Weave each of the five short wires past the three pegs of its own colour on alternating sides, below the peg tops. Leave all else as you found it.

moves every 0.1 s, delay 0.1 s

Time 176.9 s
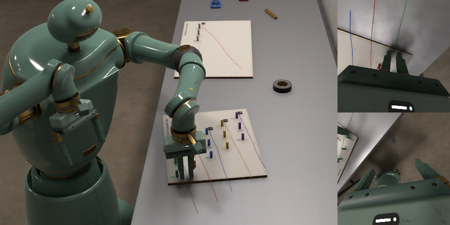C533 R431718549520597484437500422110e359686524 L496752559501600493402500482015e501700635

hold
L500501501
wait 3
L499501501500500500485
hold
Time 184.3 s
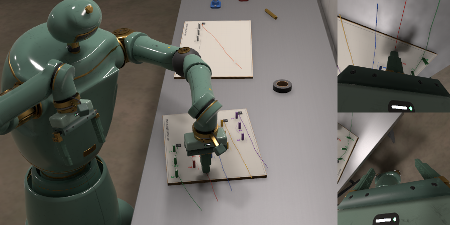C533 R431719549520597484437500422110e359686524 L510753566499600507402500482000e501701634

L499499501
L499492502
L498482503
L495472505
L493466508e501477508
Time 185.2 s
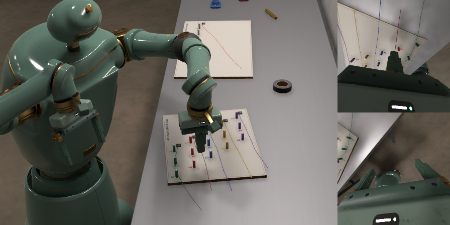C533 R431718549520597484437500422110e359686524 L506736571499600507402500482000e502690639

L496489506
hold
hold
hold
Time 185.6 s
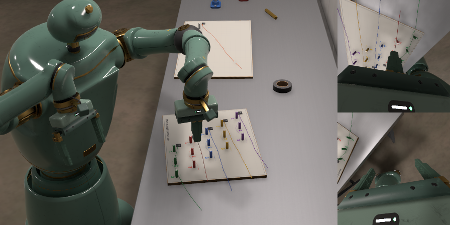C533 R431718549520597484437500422110e359686524 L505731574499600507402500482000e503686642

hold
hold
hold
L489499502500502500500
L479500502500504500500
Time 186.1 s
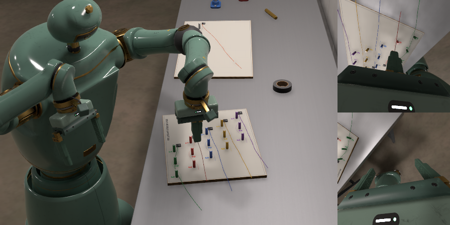C533 R431718549520597484437500422110e359686524 L505731574499600507402500482000e503686642

L470505501500506500500
L469512498500506500500
L478522493
L492528488
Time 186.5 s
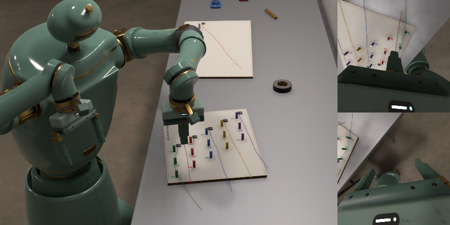C533 R431718549520597484437500422110e359686524 L494733574499600507401500490000e503686642

L511523488500498501500
L526513490499495500500
L532507496499492500500
L532506500499491500500
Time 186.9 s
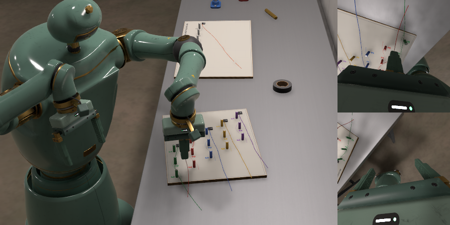C533 R431719549520597484437500422110e359686524 L497742569499600507401500487000e502693637

L525511501500493499500e502506502
L515518501500496499500e502508500
L506520500
L502517499
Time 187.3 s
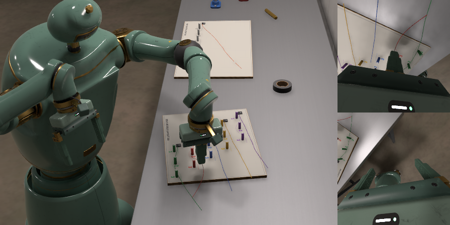C533 R431718549520597484437500422110e359686524 L507748569498600507403500478000e503697637

L500510499
hold
hold
hold
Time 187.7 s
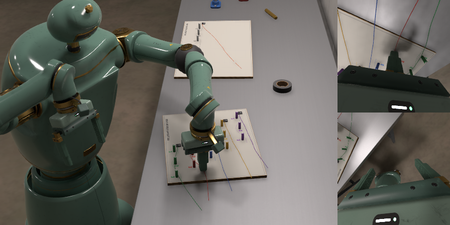C533 R431719549520597484437500422110e359686524 L508753568498600507403500477000e503700637

L499499501500500500515
hold
hold
L500499500
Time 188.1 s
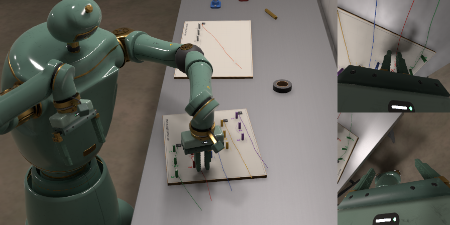C533 R431718549520597484437500422110e359686524 L508752568498600507403500477015e503700637

L501498500
L503490503
L507482506500501500500
L511480509500503500500
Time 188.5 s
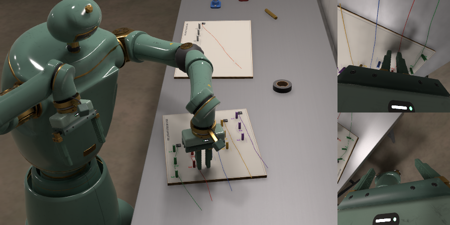C533 R431719549520597484437500422110e359686524 L509750569498600507403500477015e503699637

L512484511500505500500
L508492509
L503497504
hold
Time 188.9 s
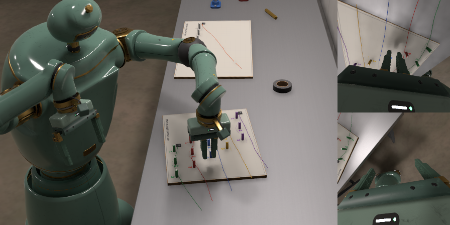C533 R431718549520597484437500422110e359686524 L513745572498600507402500482015e506696641

hold
L506500504
L513501508
L519506510
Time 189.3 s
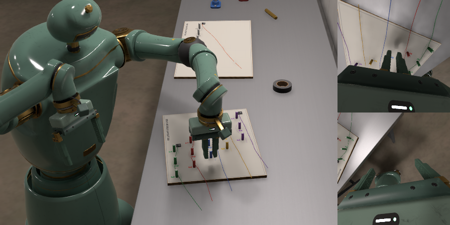C533 R431718549520597484437500422110e359686524 L515745573499600507402500482015e506696641

L519510510
L513514508
L505514504
L501513501
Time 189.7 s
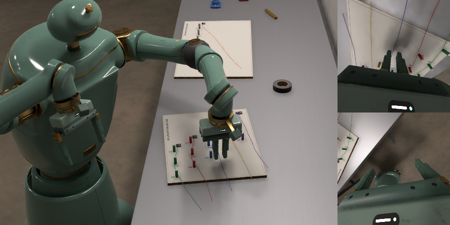C533 R431719549520597484437500422110e359686524 L521750577498600507402500482015e509699644

L500510500e501503501
L499506500
hold
hold
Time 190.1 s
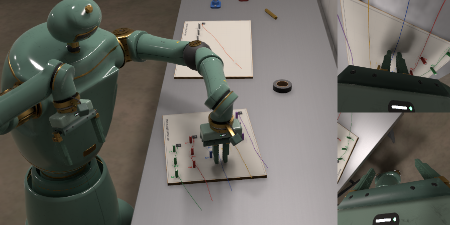C533 R431718549520597484437500422110e359686524 L521753576499600507402500482015e510701644

hold
L500500500
L500499500
hold
L499501500
L499501500500500500485
hold
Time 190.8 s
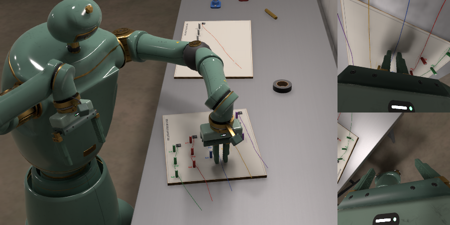C533 R431718549520597484437500422110e359686524 L521753576499600507402500482015e510701644

hold
hold
L499499500
L499492501
L498482503
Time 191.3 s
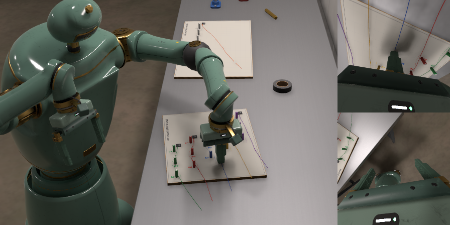C533 R431719549520597484437500422110e359686524 L521753576499600507402500482000e509701644

L497472506
L495467508
L493465511500501500500
L493467513
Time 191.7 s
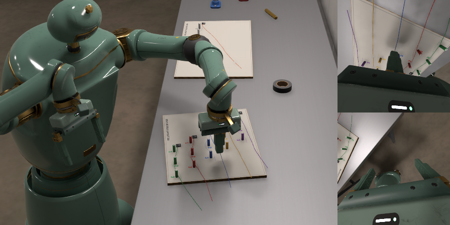C533 R431718549520597484437500422110e359686524 L520743578499600507402500482000e510695646

L494473513
L495480511
L496489507
hold
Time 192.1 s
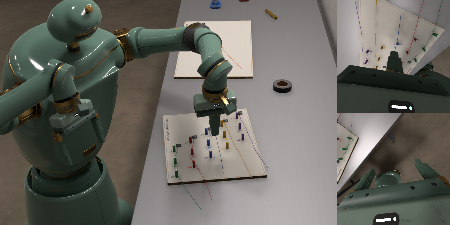C533 R431718549520597484437500422110e359686524 L518732583499600507401500483000e511688651

hold
hold
hold
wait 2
L490499501500502500500e499494503
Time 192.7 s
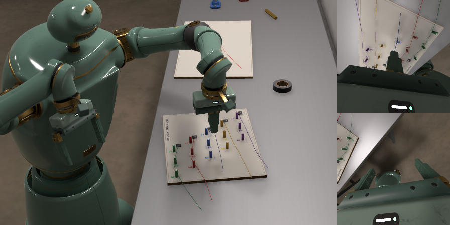C533 R431718549520597484437500422110e359686524 L517731584499600507401500483000e511688651

L479500502500504500500
L471505501500505500500
L469512498500505500500
L478522492500504500500
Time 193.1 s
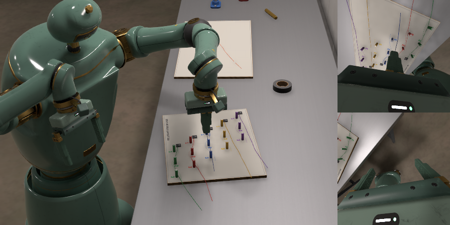C533 R431718549520597484437500422110e359686524 L510732584499600507401500488000e511686652

L492528488
L511523488500498501500
L525513490500495500500
L532506496499492500500
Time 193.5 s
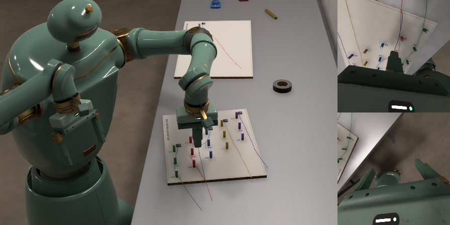C533 R431719549520597484437500422110e359686524 L507742580499600507401500490000e511692648

L532506500499491500500
L525512502499493499500
L515518500500496499500
L507519499
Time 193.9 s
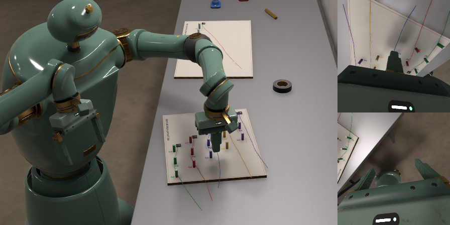C533 R431718549520597484437500422110e359686524 L519745579498600507402499479000e511697647

L502517499
L500510500
hold
hold
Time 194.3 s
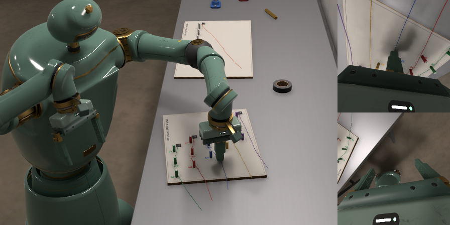C533 R431719549520597484437500422110e359686524 L521753578498600507403500478000e511701646

hold
L499499500500500500515
hold
hold
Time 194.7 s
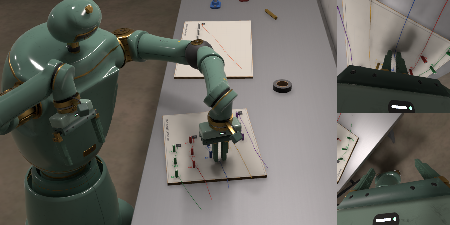C533 R431718549520597484437500422110e359686524 L521753578498600507403500478015e511701646

hold
L502494502
L506485504e500489503
L509480508500502500500
L512482511500504500500
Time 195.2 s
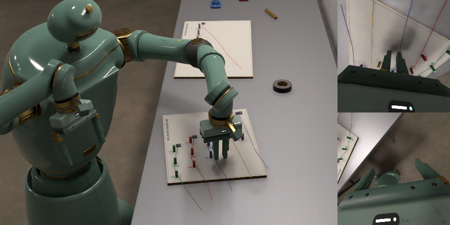C533 R431719549520597484437500422110e359686524 L522750579499600507403500478015e511699647

L510488510500504500500
L505494506
L501498502500501500500
hold
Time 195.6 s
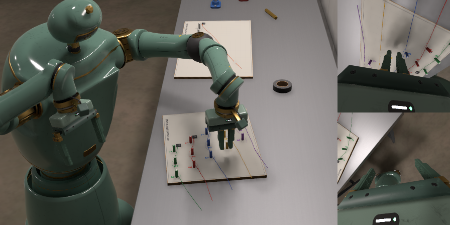C533 R431718549520597484437500422110e359686524 L526745582499600507402500482015e513697650

hold
L507500504
L514501507
L521505510
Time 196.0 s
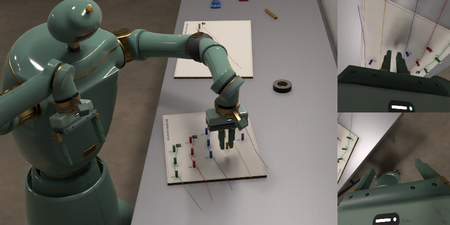C533 R431718549520597484437500422110e359686524 L527745583499600507402500483015e513697650

L522510511
L515514508
L506515503
L501514501
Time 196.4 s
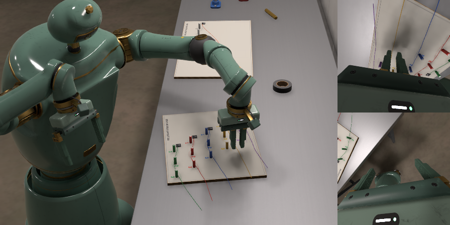C533 R431719549520597484437500422110e359686524 L535749586498600507402500482015e515700652

L500511501
hold
L499502500
hold
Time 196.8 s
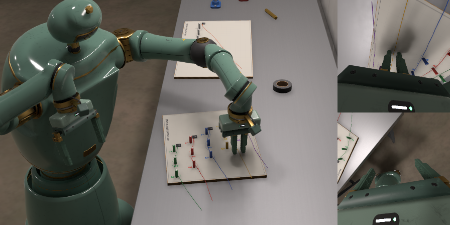C533 R431718549520597484437500422110e359686524 L536753587499600507402500482015e515703652

hold
L499501500
L500500500500500500485
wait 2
L499500501
L499499501
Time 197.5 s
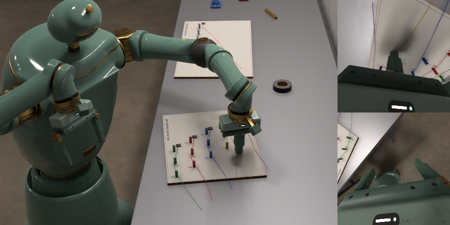C533 R431718549520597484437500422110e359686524 L536753587499600507402500482000e515703652

L498491502
L497482503
L496472505e499481504
L494466507
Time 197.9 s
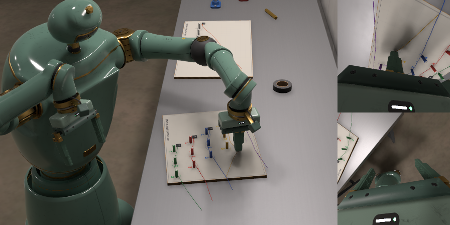C533 R431719549520597484437500422110e359686524 L535750587499600507402500482000e516701653

L492465511
L491467513
L491473513
L492480511
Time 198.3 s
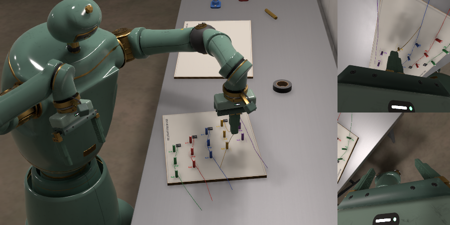C533 R431719549520597484437500422110e359686524 L532736591499600506402500482000e516692658

L495490506
L498496502
hold
hold
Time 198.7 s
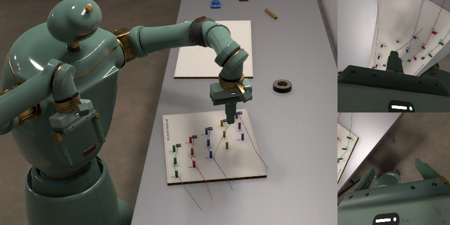C533 R431719549520597484437500422110e359686524 L530731594499600506402500482000e516689660

hold
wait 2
L490499502500503500500
L480500502500505500500
L471505501500506500500
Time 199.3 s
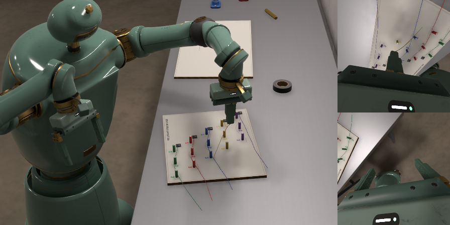C533 R431719549520597484437500422110e359686524 L529731594499600507401500484000e516688661

L468512498500505500500
L478522493500503500500
L492528488e500515490
L511523487500498501500e498513487
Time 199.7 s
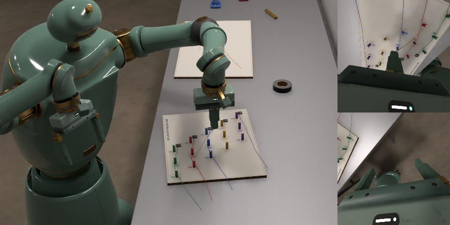C533 R431718549520597484437500422110e359686524 L518736593500600507400501491000e517690661

L526513490500495501500
L533507496500492500500
L532506500500491499500
L524511501500493499500
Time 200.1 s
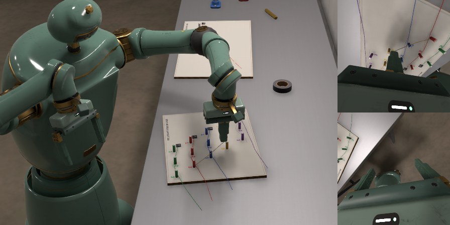C533 R431718549520597484437500422110e359686524 L526743589498600507401500484000e516695656

L515518501
L507520500499499500500
L502517499
L500509499
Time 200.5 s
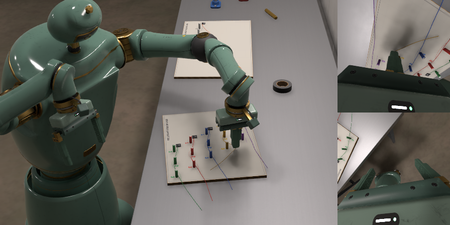C533 R431719549520597484437500422110e359686524 L534750589498600507402500478000e516700655

hold
hold
hold
L499500501500500500515
hold
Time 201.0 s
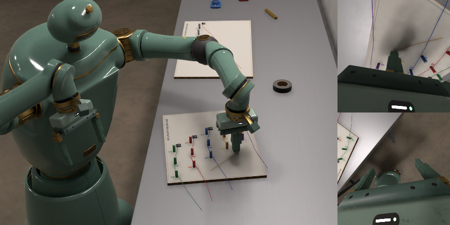C533 R431718549520597484437500422110e359686524 L534752588498600507402500478000e517702655

hold
L500499500
L502494501
L505485504
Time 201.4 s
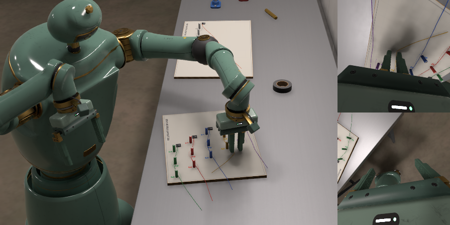C533 R431719549520597484437500422110e359686524 L534752588498600507402500478015e517702655

L509480508500502499500
L512481511500504500500
L511488510500504500500
L505494506
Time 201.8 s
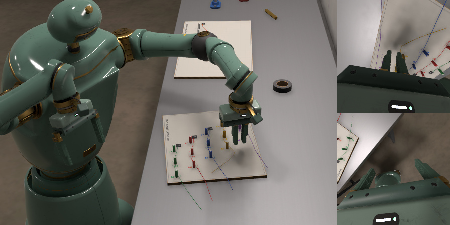C533 R431718549520597484437500422110e359686524 L537746591499600507402500481015e517699657

hold
L499499500
hold
hold
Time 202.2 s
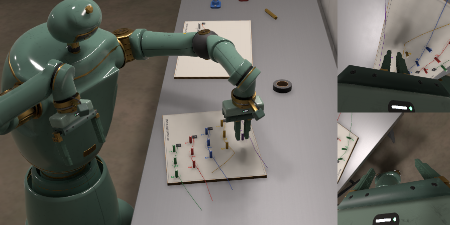C533 R431719549520597484437500422110e359686524 L539745592499600507402500482015e517698658

L506500504
L513501507
L518506510
L518511510500501500500
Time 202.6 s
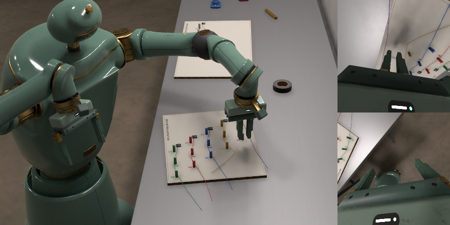C533 R431718549520597484437500422110e359686524 L541745594499600507402500482015e518699658

L513514507
L505514503e501505502
L500513501
L499510501
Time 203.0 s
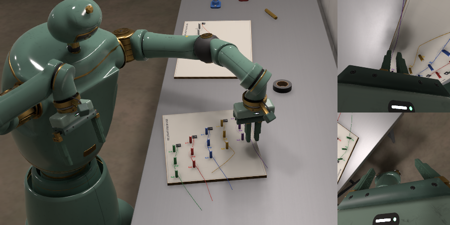C533 R431718549520597484437500422110e359686524 L547751596498600507401500483015e519702659

L500506501
L500502500
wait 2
L500501500
L500501500500500500485
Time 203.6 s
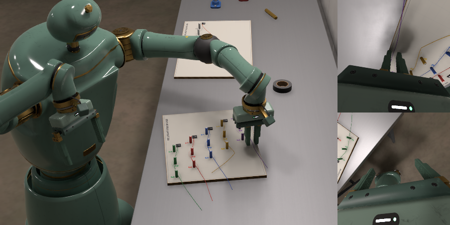C533 R431718549520597484437500422110e359686524 L547753596499600507401500483015e519703659

hold
hold
hold
L499499500
L499492501
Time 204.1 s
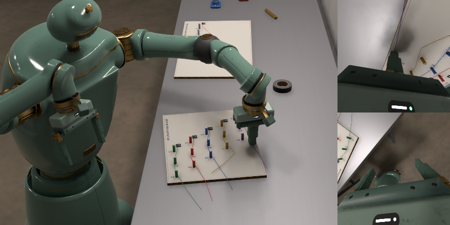C533 R431718549520597484437500422110e359686524 L547753596499600507401500483000e519703659

L499482503500499500500
L498471506
L496466509
L494465512
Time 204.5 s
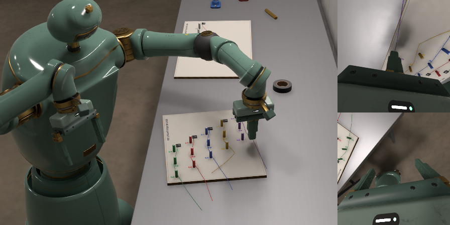C533 R431718549520597484437500422110e359686524 L546746597499600507402500482000e519700660

L493467514
L493473513
L494481510
L496490506
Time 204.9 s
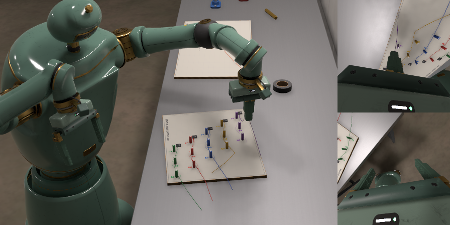C533 R431718549520597484437500422110e359686524 L544733603499600506402500482000e519692666

hold
hold
hold
hold
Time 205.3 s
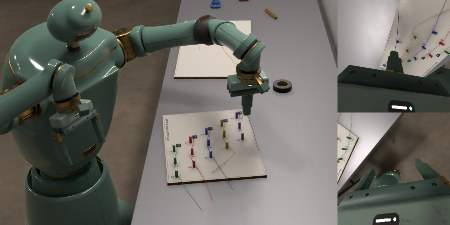C533 R431719549520597484437500422110e359686524 L543731604499600507402500482000e519691667

hold
hold
L490499501500502500500
L479500502500504500500
L470504501500506500500
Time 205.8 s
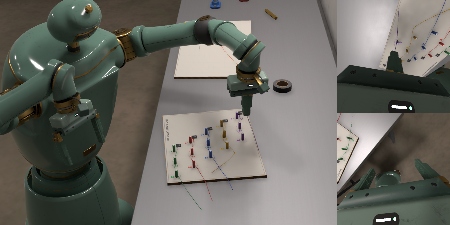C533 R431719549520597484437500422110e359686524 L542731604499600507401500483000e520691668

L468511498500506500500e502499506
L478522492
L492528488
L511523488500498501500
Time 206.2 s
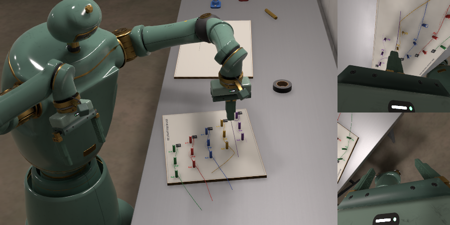C533 R431718549520597484437500422110e359686524 L531736603500600507400501490000e521691670

L526514491500495501500
L532507496500492500500
L531506500500491499500
L524511501499493499500
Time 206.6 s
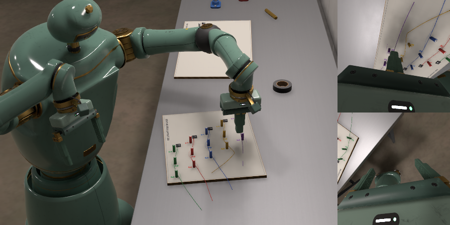C533 R431718549520597484437500422110e359686524 L539743599498600508401499484000e520697664

L516518501
L508520500
L502517499500499499500
L500509499
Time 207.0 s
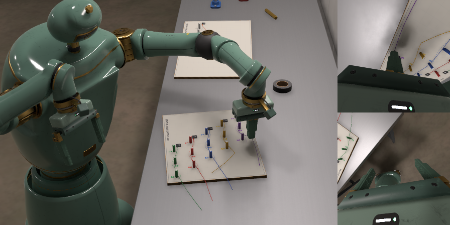C533 R431719549520597484437500422110e359686524 L546750599498600507403499478000e520702662

hold
hold
hold
L499500501500500500515
